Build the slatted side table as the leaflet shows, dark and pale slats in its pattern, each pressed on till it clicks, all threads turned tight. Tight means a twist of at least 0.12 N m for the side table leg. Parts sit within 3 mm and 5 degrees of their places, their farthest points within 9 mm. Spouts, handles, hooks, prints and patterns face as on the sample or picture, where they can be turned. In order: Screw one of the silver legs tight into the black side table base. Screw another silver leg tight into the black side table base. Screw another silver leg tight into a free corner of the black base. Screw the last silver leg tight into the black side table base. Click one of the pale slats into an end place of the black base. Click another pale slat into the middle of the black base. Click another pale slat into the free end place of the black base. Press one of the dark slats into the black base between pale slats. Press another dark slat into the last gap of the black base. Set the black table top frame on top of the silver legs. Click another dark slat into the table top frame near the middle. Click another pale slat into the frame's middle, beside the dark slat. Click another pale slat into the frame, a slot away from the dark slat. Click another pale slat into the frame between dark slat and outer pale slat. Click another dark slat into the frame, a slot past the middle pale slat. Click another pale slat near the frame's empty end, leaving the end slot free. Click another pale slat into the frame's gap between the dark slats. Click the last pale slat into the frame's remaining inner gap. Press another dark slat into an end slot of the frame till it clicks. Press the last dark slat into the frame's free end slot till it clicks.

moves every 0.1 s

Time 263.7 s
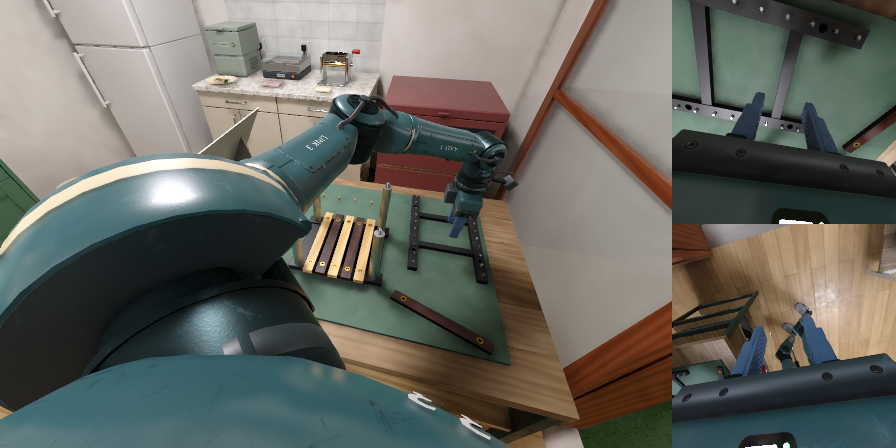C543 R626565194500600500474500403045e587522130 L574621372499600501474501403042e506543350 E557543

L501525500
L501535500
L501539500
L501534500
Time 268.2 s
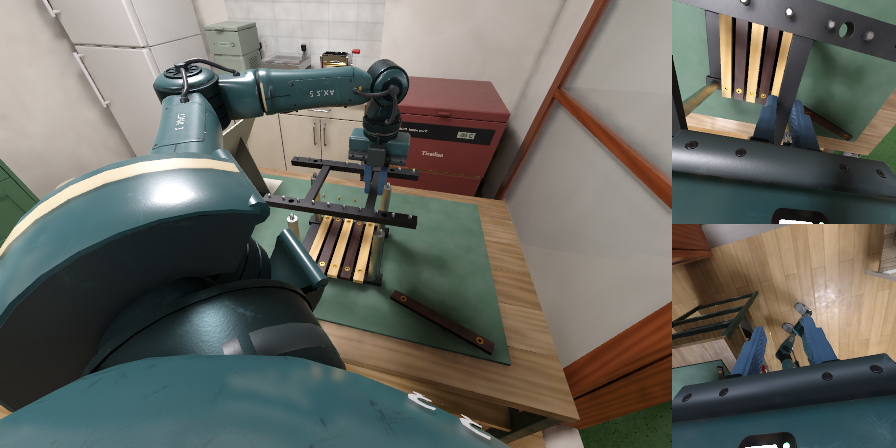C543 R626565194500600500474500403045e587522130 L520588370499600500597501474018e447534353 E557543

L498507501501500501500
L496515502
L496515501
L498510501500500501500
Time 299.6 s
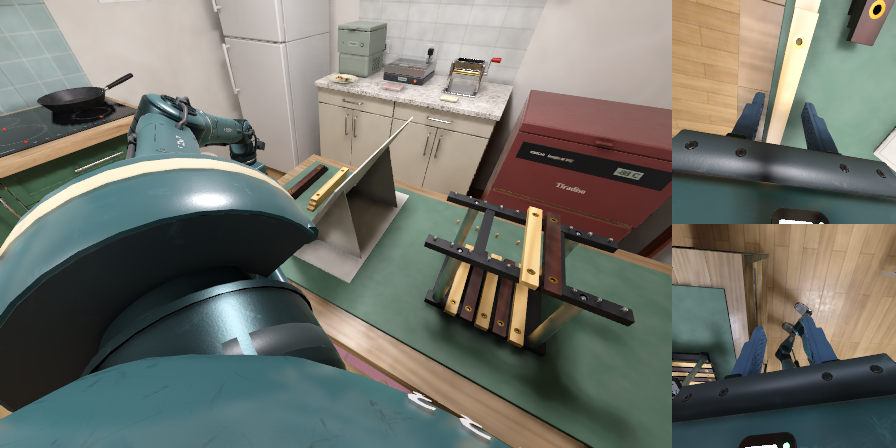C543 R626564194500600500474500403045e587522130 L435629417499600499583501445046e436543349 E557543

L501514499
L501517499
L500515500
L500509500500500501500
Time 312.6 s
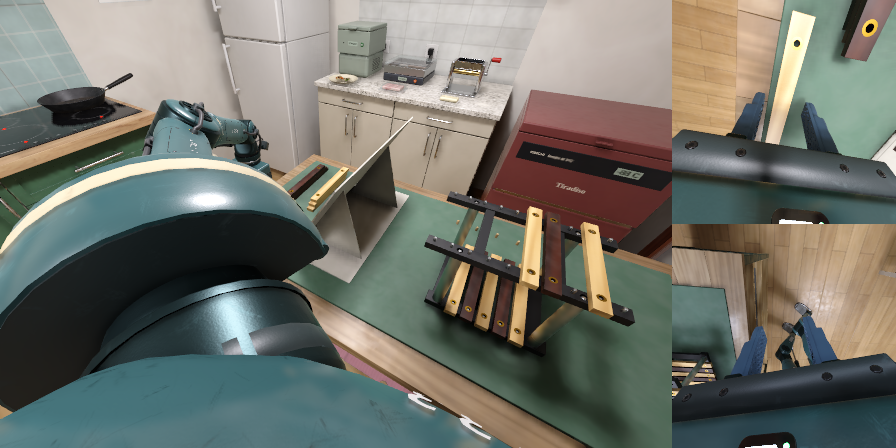C543 R626564194500600500474500403045e587522130 L437630419499600500583501445046e440545350 E557543

hold
L501501500
L501501500
L501502500500500500488
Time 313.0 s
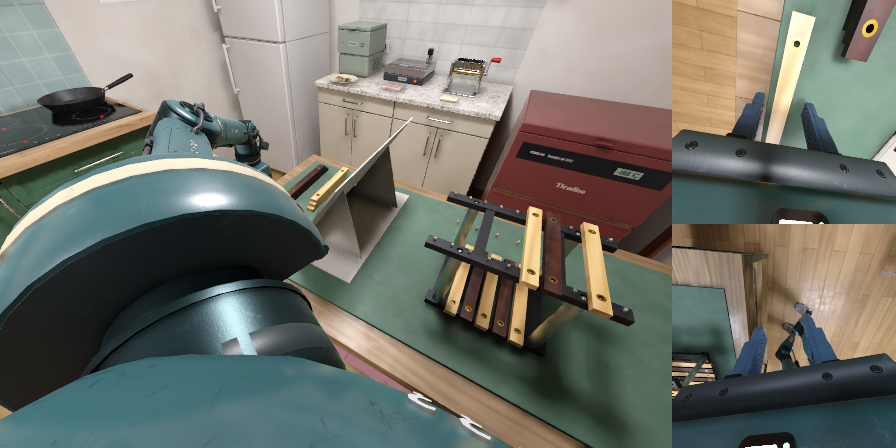C543 R626564194500600500474500403045e587522130 L438630419499600500583501445046e440545351 E557543

L500508499
L499515498499500501500
L499518498e514509505
L500516500
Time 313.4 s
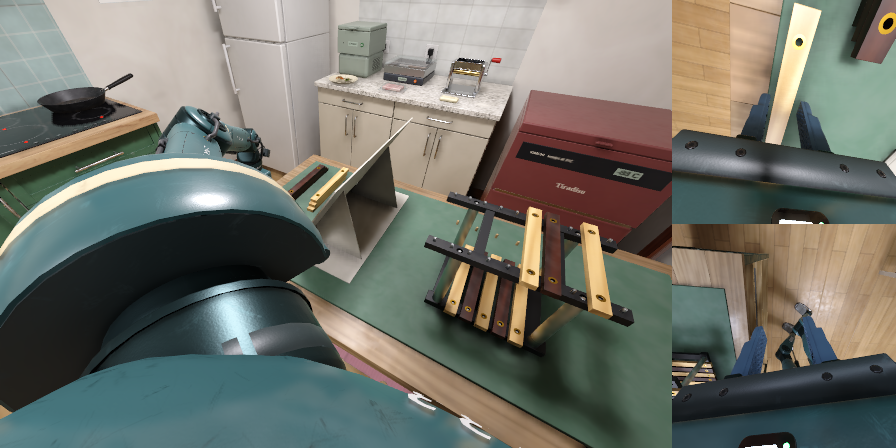C543 R626565194500600500474500403045e587522130 L437637419498600499583501445034e444549352 E557543

L500509501
L500504500
hold
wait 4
L500499500
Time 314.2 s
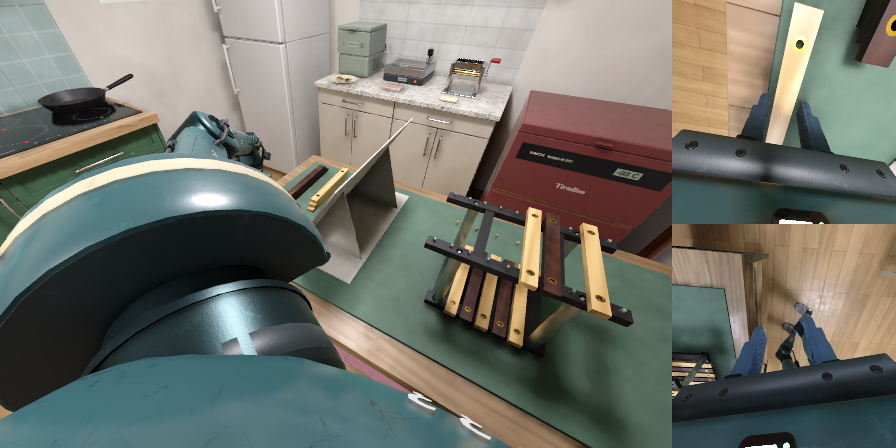C543 R626565194500600500474500403045e587522130 L437638419498600499583501445034e446551352 E557543

hold
hold
hold
L500500501500500500466
hold
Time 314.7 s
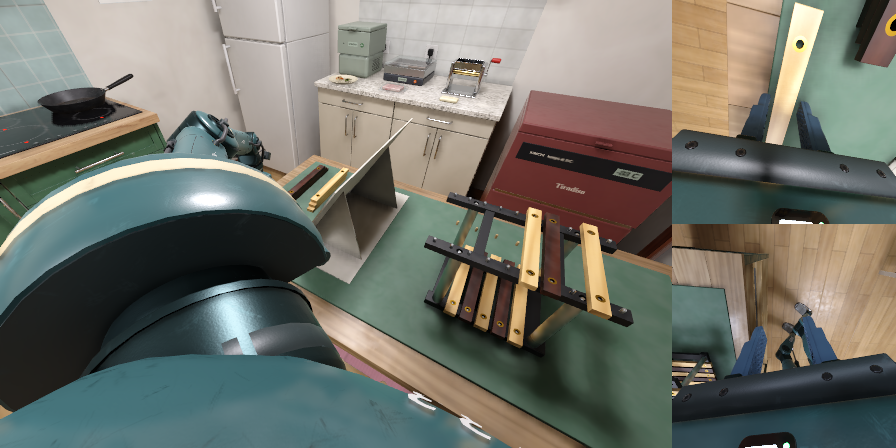C543 R626565194500600500474500403045e587522130 L437638419498600499583501445032e446551352 E557543

hold
hold
hold
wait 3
L501485499
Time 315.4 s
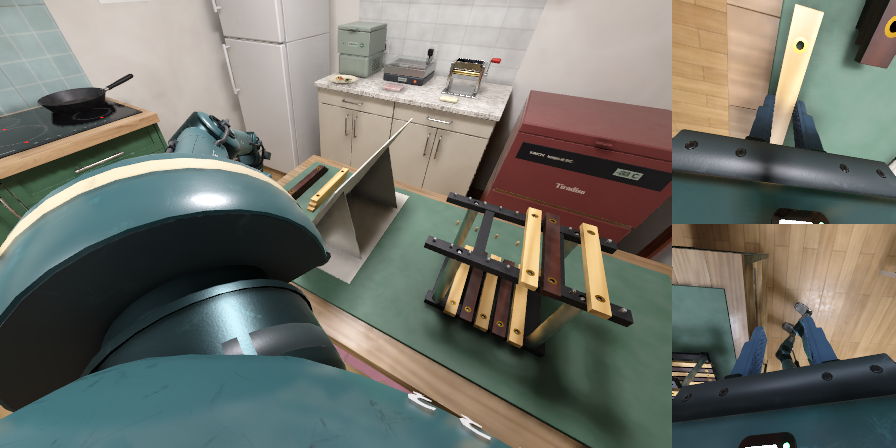C543 R626565194500600500474500403045e587522130 L437638419498600499583501445023e446551352 E557543

L505469497
L517458490
L530455483499500499500
L539455480
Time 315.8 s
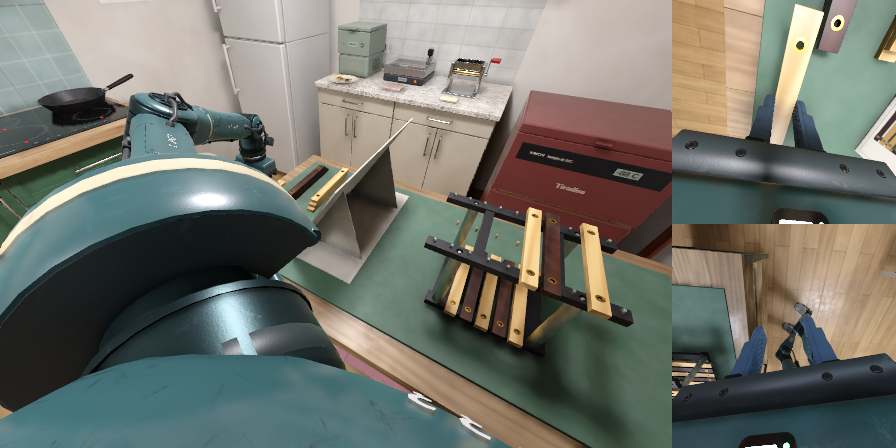C543 R626565194500600500474500403045e587522130 L444623415498600499583501445023e433541347 E557543

L542458479500500500500
L545460477
L546460476
L545461477
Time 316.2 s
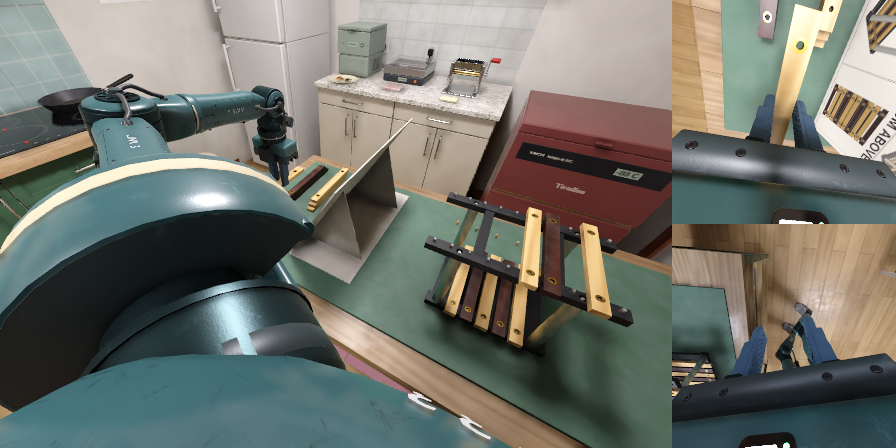C543 R626565194500600500474500403045e587522130 L460607407498600501584502445023e426539342 E557543

L545462477
L546462477499500500500
L546461476
L546461477
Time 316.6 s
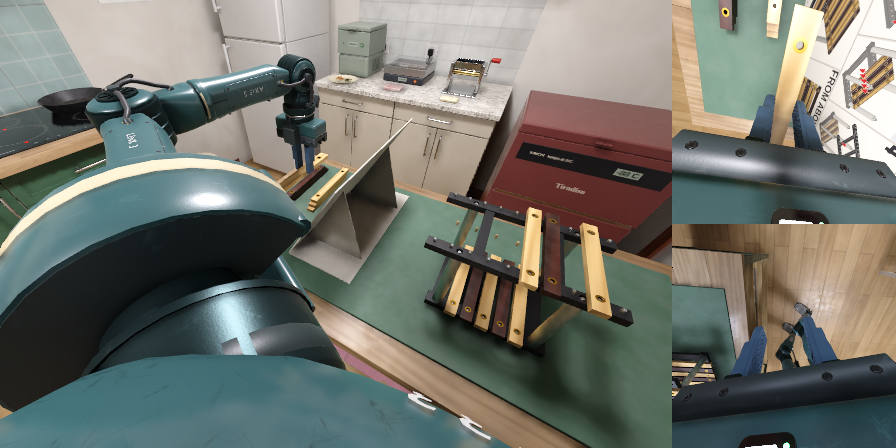C543 R626565194500600500474500403045e587522130 L482588397498600501584502446023e429539344 E557543

L545462477
L546461477
L544462477
L540466480
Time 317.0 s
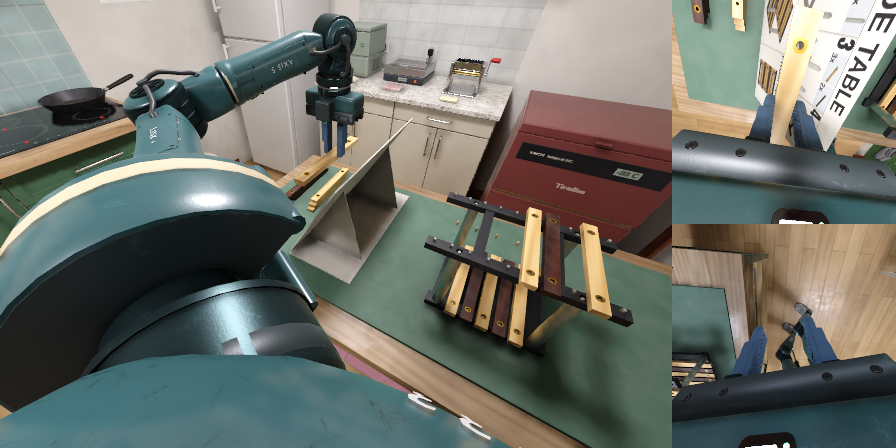C543 R626565194500600500474500403045e587522130 L501572387499600500584501446023e439538350 E557543

L536473482
L539484480e529491510
L546494476e533491510
L553502474e536492509
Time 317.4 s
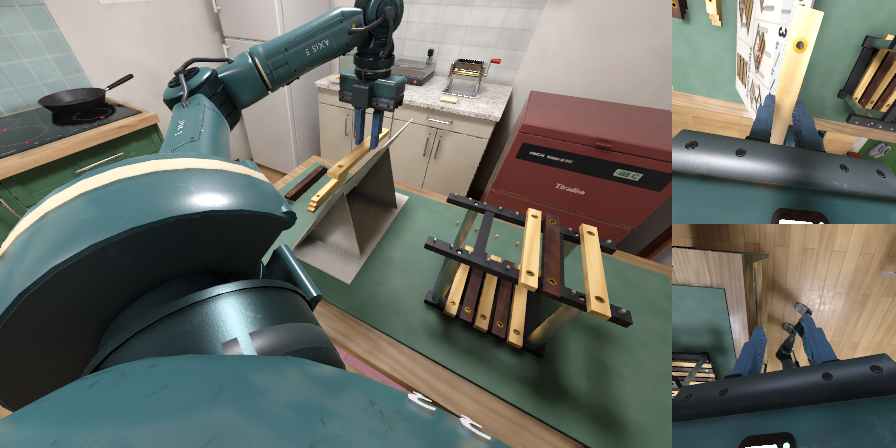C543 R626565194500600500474500403045e587523130 L515565379499600500584501446023e452535355 E557543

L556507472
L556509471
L555512471500499500500
L556512472
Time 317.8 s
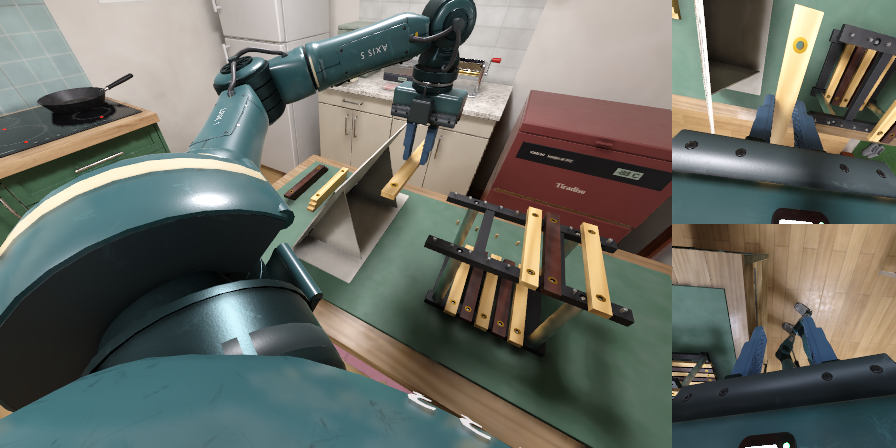C543 R626565194500600500474500403045e587522130 L541568366499600500584501446023e470532357 E557543

L557512472
L556512472
L555512471
L555511472
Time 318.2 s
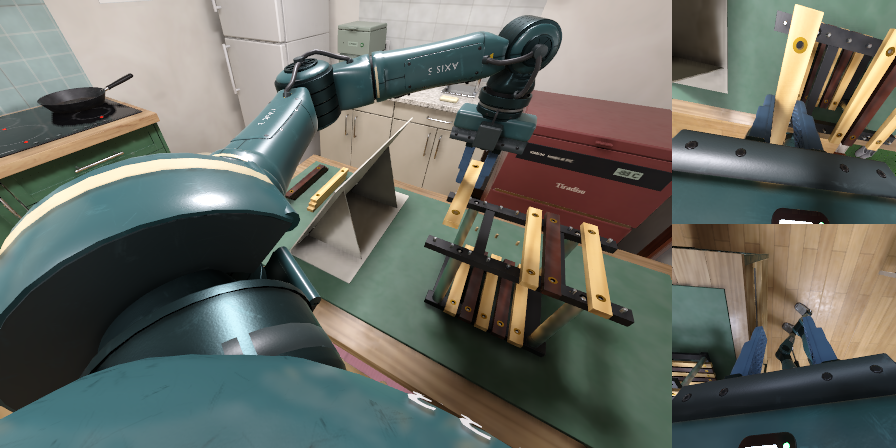C543 R626565194500600500474500403045e587522130 L565573353498600500584501446023e493533355 E557543

L555512472
L556512471
L556511472
L556511472
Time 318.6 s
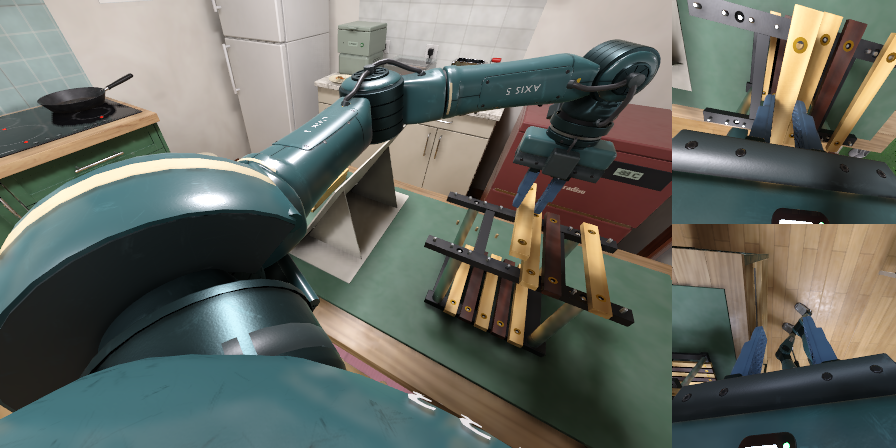C543 R626565194500600500474500403045e587522130 L589578341498600500584502446023e515534344 E557543

L553511473
L543510478
L532507485
L516503493
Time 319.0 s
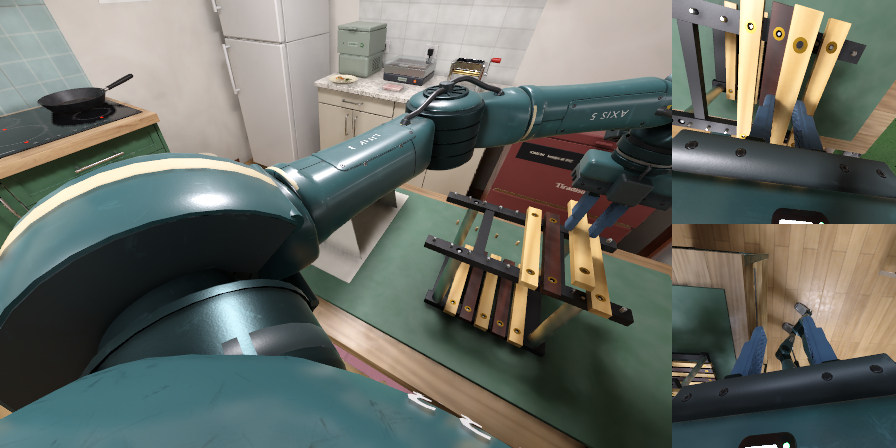C543 R626565194500600500474500403045e587522130 L607583331498600500584502446023e533534328 E557543

L505501498
hold
hold
L500508501
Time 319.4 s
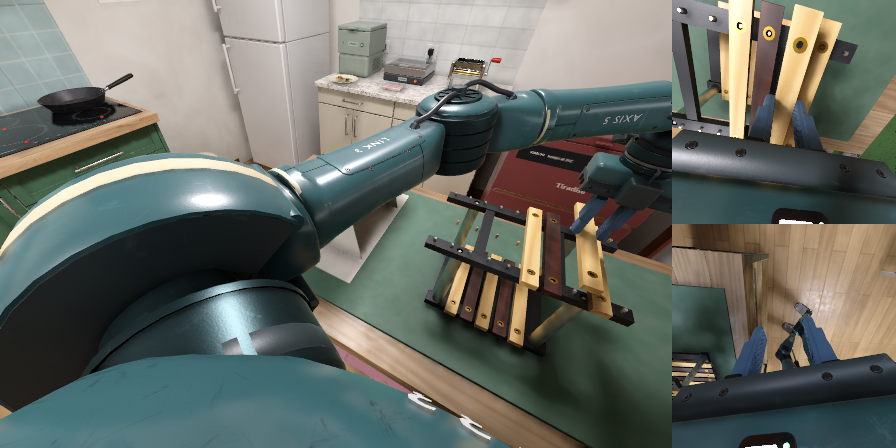C543 R626565194500600500474500403045e587522130 L608583331499600500584501446023e534534327 E557543

L501517501500499500500
L500518502
L500513501
L500509500
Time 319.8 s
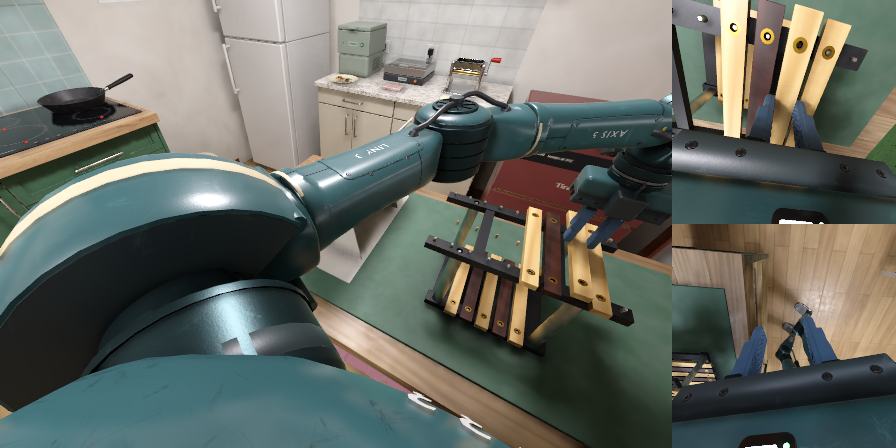C543 R626565194500600500474500403045e587522130 L608589331499600500585501447023e534537327 E557543

L500508500
L500505500
hold
hold
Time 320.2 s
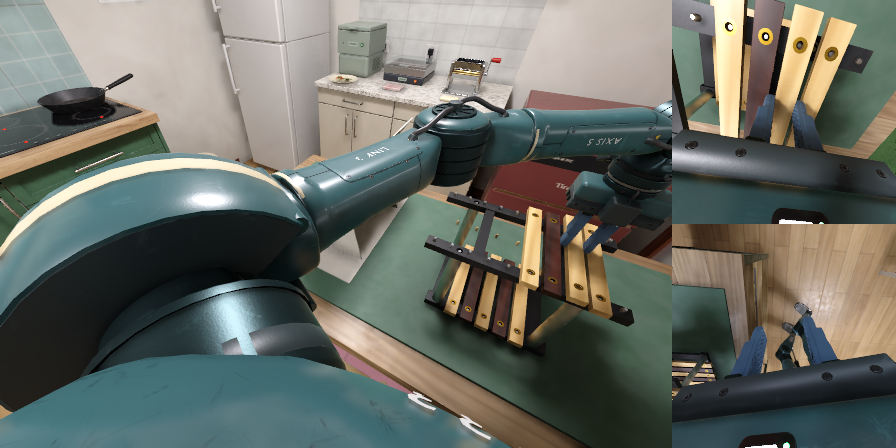C543 R626565194500600500474500403045e587522130 L608592331499600500585501447023e534539327 E557543

L500500500500500500510
L500500500500500500507
hold
hold
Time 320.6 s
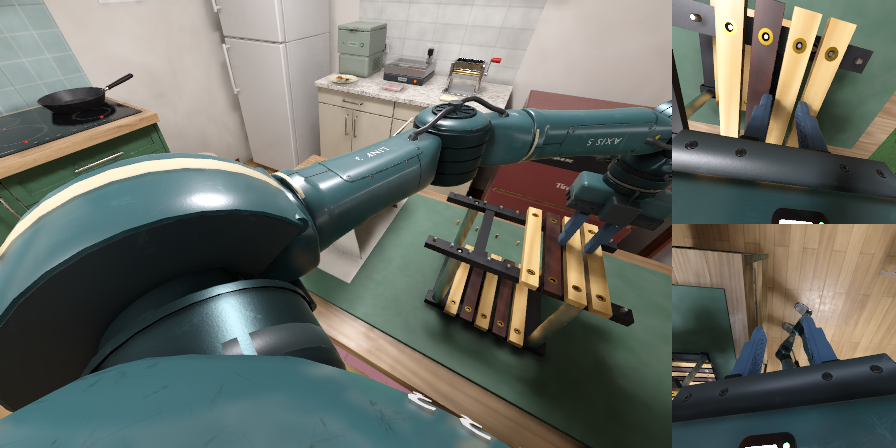C543 R626565194500600500474500403045e587522130 L608592331499600500585501447030e534539327 E557543

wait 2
L500499499
L495498492
L491497486
L492498489
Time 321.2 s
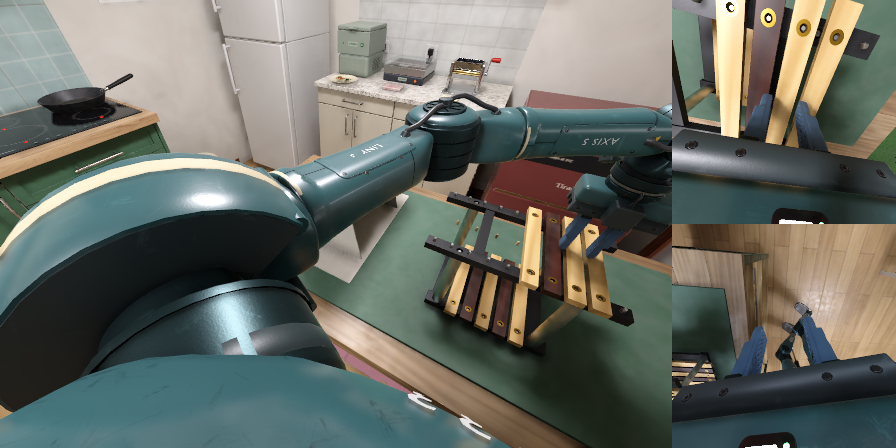C543 R626565194500600500474500403045e587522130 L606591328499600501585501447030e532539330 E557543

hold
L499500499500500500500
L500500500
hold
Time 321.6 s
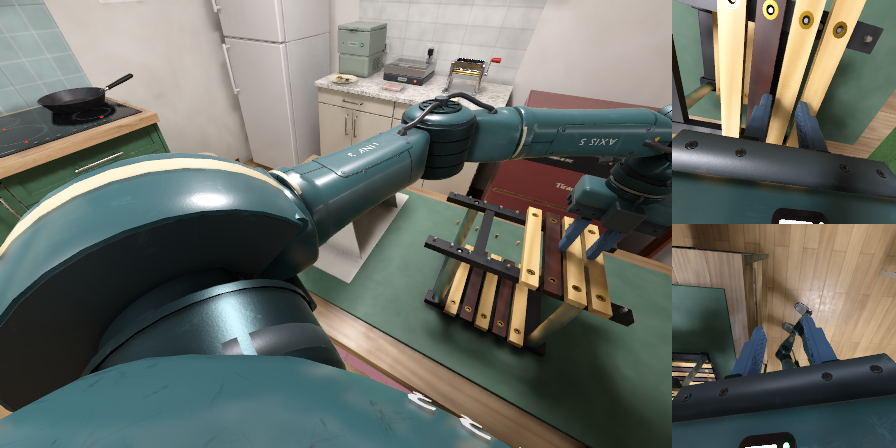C543 R626565194500600500474500403045e587522130 L606591327499600501585501447030e531539331 E557543

L500500500500500500481
hold
hold
hold
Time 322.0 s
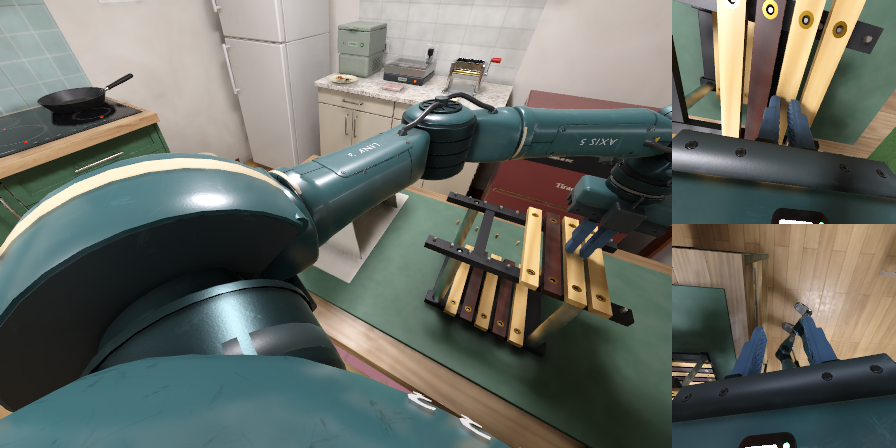C543 R626565194500600500474500403045e587522130 L606591327499600501585501447011e531539331 E557543

L500501500
L500504500
L500506500
L500507500
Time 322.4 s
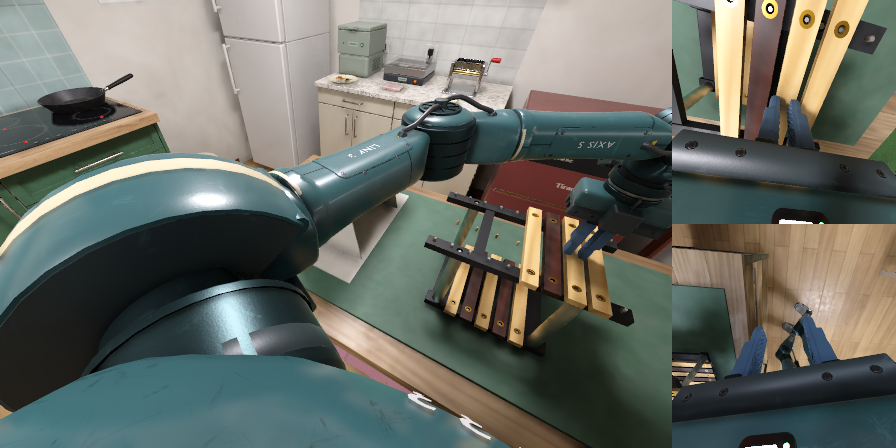C543 R626565194500600500474500403045e587522130 L606592327499600501585501447011e531539331 E557543

L500509501
L500512501
L500514501
hold
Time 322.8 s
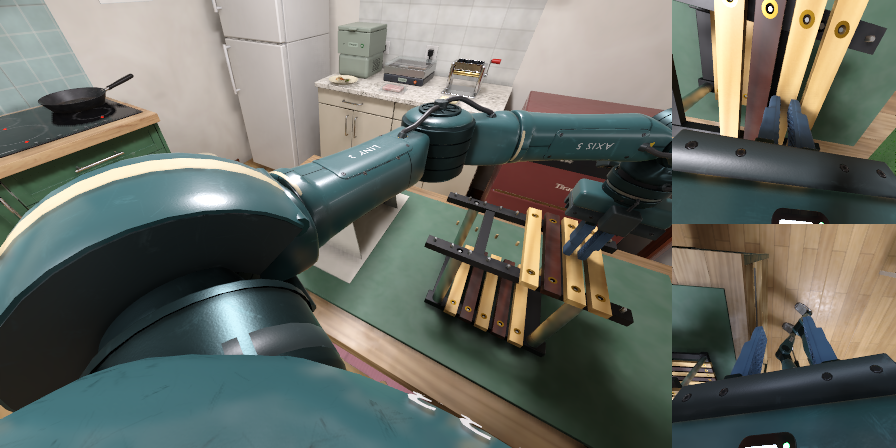C542 R626565194500600500474500403045e588522131 L606592327500600501585501447011e532540331 E557543

hold
L499500501500500501535
L495486503
L480475512500498500500
L463472520500497499500
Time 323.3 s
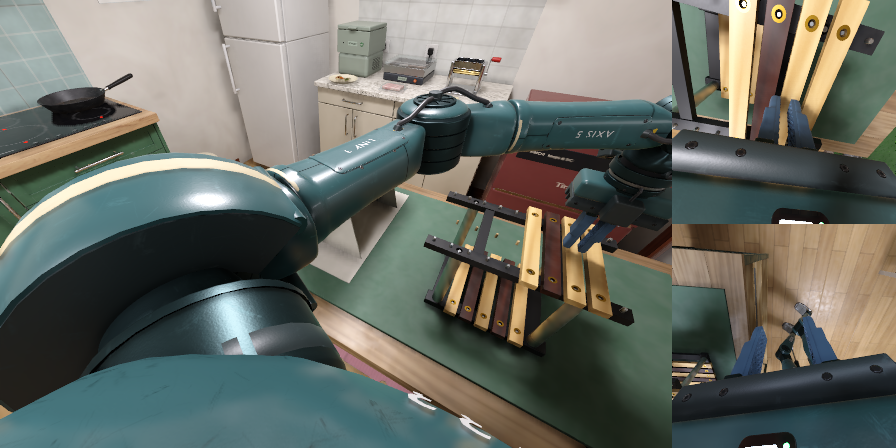C543 R626565194500600500474500403045e587522130 L604588328499600501585502447011e528537334 E557543

L451478527500496499500
L448485530499495500500
L446487531499495501500
L445487530500495501500
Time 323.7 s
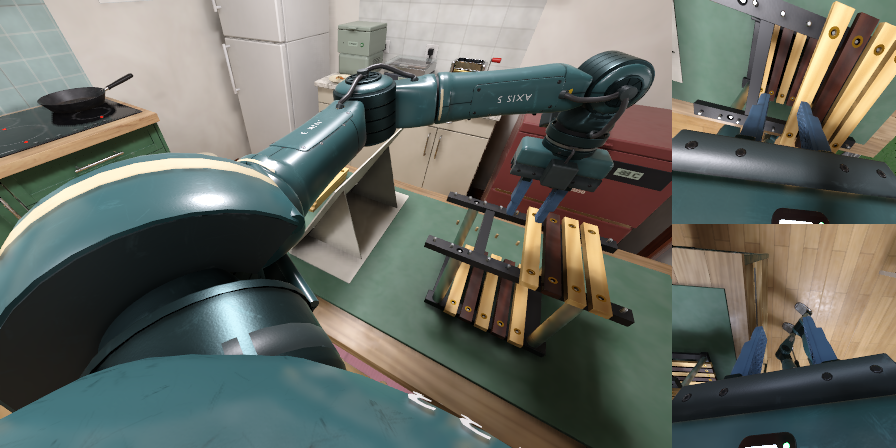C543 R626565194500600500474500403045e587522130 L581579341500600501589500454039e508535349 E557543

L445487530500495500500
L444488531500495500500
L445488531499495501500
L445488530499496501500
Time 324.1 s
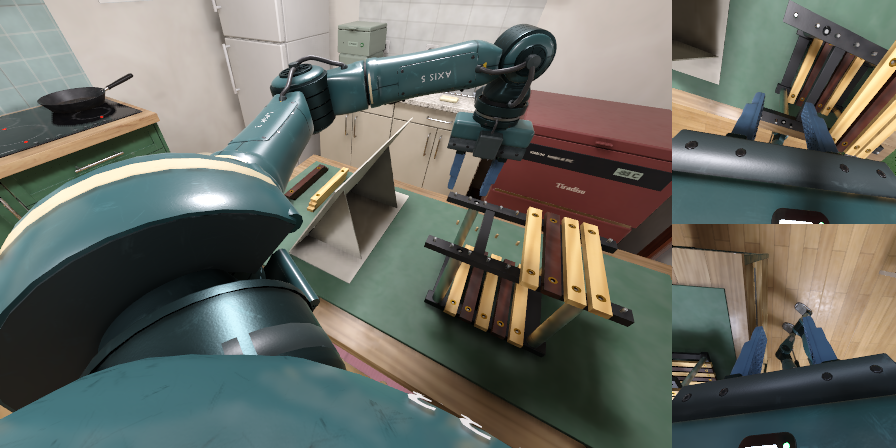C543 R626565194500600500474500403045e587522130 L558574354500600501592500460046e485534356 E557543

L445488530500496501500
L446488530500495501500
L446488531500495500500
L446490531500495500500
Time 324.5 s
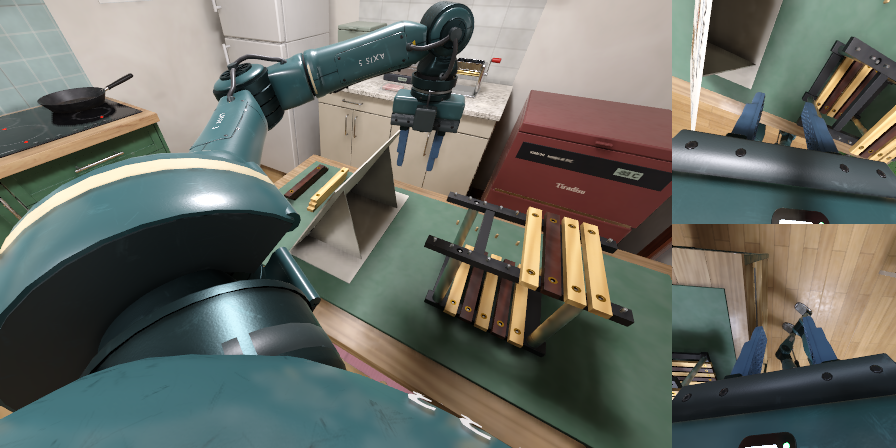C543 R626565194500600500474500403045e587522130 L535569367500600501594500466046e464535357 E557543

L445493531500495501500
L446497530500495501500
L449499529500496500500
L454502526500496500500
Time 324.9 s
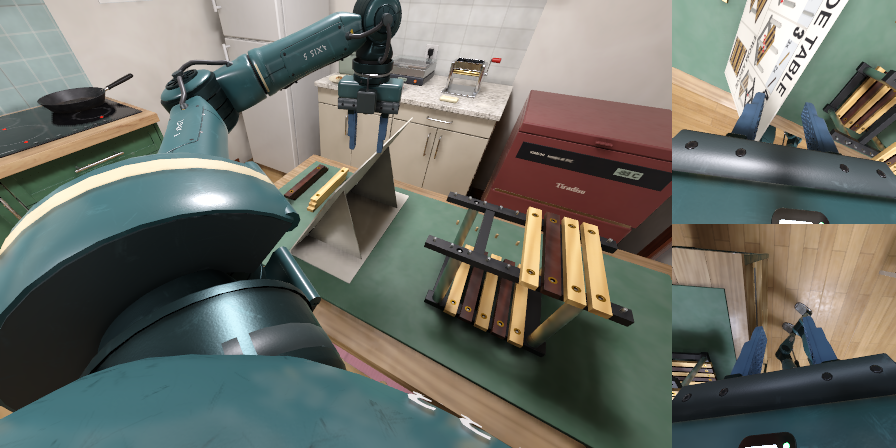C543 R626565194500600500474500403045e587522130 L513567380499600500596501473046e447536354 E557543

L460511522500497501500
L463522520500497501500
L462531521500497500500
L459537524500496500500
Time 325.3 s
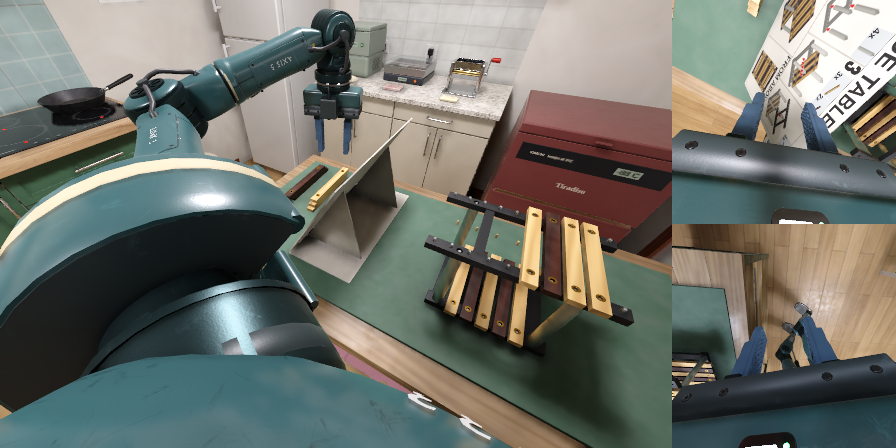C543 R626565194500600500474500403045e587522130 L496575390499600500597501478046e436538349 E557543

L457540525500496500500
L457540524501496500500
L457539523501496500500
L457539524500496500500
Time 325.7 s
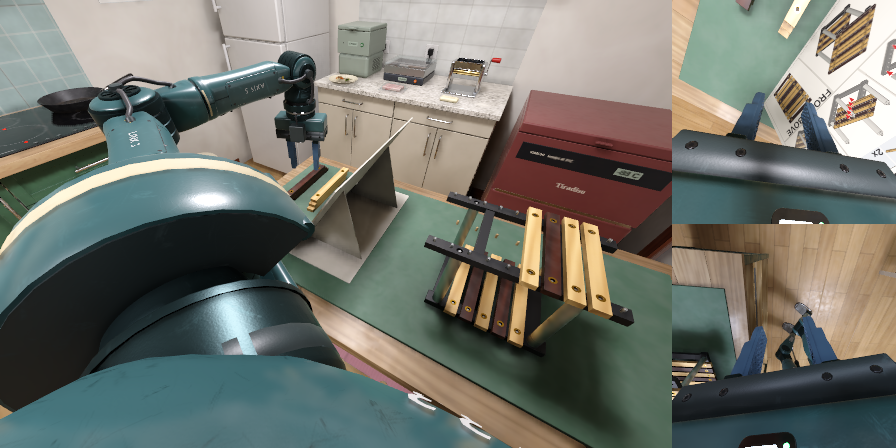C543 R626565194500600500474500403045e587522130 L477591400499600500599501483046e428538344 E557543

L457539524500496500500
L457539524501496500500
L458539524501496500500
L460537523500497500500
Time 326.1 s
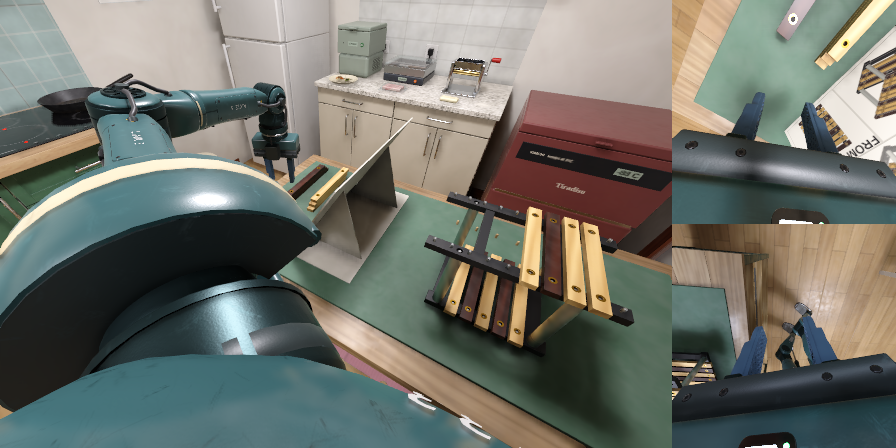C543 R626565194500600500474500403045e587522130 L459608410499600500599501489046e428538344 E557543

L467530519500498501500
L476522514501498501500
L488511507
hold
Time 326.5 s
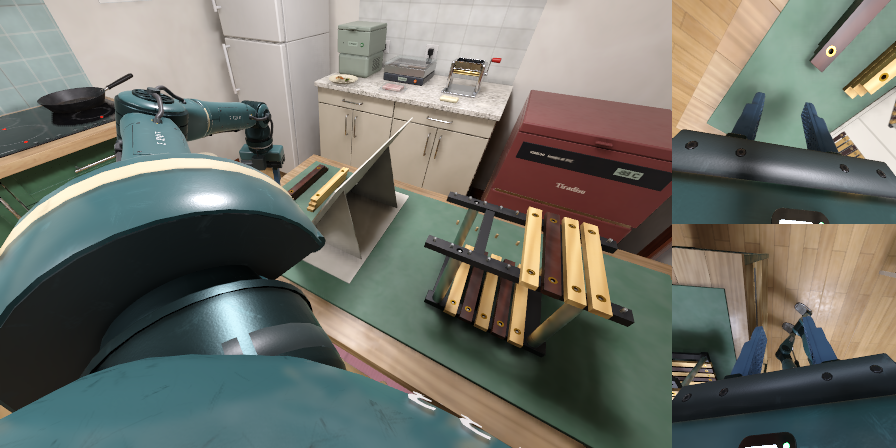C543 R626565194500600500474500403045e587522130 L449618416498600499600502491046e432540347 E557543

L501500500
hold
B499500499
L500500500 B497502496
